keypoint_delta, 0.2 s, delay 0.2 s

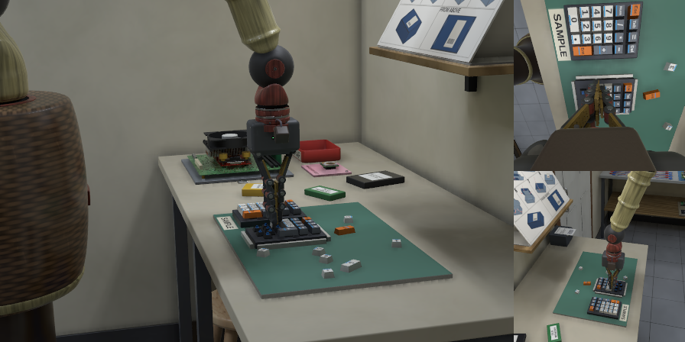R 21 431 1508, 0 100 0, 98 0 22, 0. Base. Camera 483, -1 23 97, 100 3 0

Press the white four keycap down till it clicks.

R499514500500500501500500501 B500500500
